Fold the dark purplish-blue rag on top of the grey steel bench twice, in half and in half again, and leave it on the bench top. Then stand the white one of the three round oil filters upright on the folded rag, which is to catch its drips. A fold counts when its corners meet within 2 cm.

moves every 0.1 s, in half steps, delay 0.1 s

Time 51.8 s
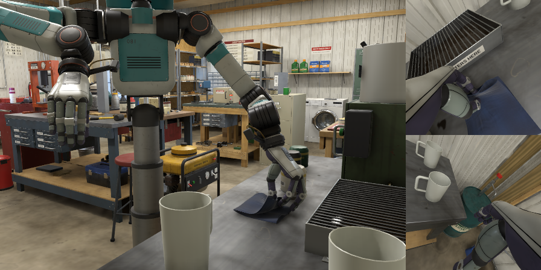C509 R436528414500600500521500402093t515490622i521603619m504605623r487605619l472601598e354455460 L547576443474597501419478555014t517456620i522441620m504414623r487413619l472412605e548519539

hold
Lt499512502i499487503m500515500r500514500l500512503
Lt498529502i499481503m500512500r500512500l500509502
Lt497535501i498476502m500506500r500506500l500506501
Lt499523500i500486500m500495500r500495500l500496499
Lt500512500i500491500m500490500r500491500l500493498
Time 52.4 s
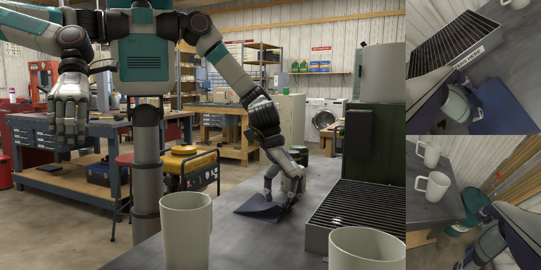C509 R436528414500600500521500402093t515490622i521603619m504605623r487605619l472601598e354455460 L547576443474597501419478555047t515484622i520420623m504424623r487423619l472421607e548519539

Lt500507500i501493499m500489499r500489500l500492498
Lt500508500i500491499m500489499r500489500l500492497
Lt500510500i500491499m500489500r500489500l500492497
Lt500511500i500490498m501489500r500492500l500492497
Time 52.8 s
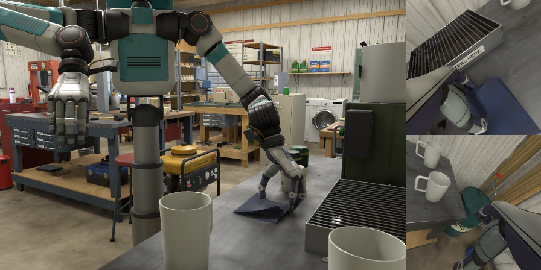C509 R436528414500600500521500402093t515490622i521603619m504605623r487605619l472601598e354455460 L547576443474597501419478555069t515494622i521410623m503411623r487410620l472411604e548519539

Lt500510500i500491498m501490500r500491500l500492496
Lr500493500l500494497
hold
hold
